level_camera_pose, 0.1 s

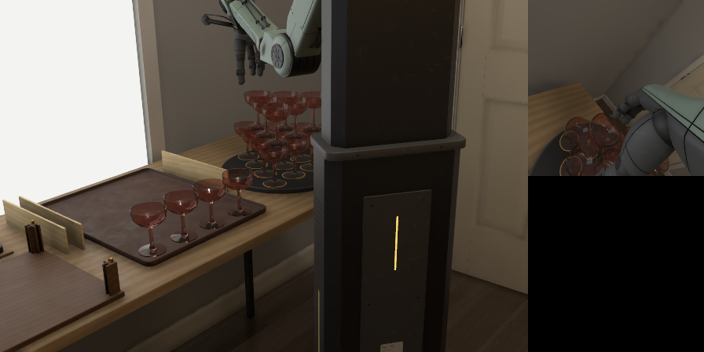R -57 427 1989, 0 100 1, 37 0 93, 96, tips 20 -2 149, 31 113 150, 8 114 150, -13 49 80. Camera 1509, -1 35 94, 100 3 0
R486607747500600501537500593096t500500500i500500500m500500500r500500500

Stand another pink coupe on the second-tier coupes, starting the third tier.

R481607735500600500532500595096r500500499
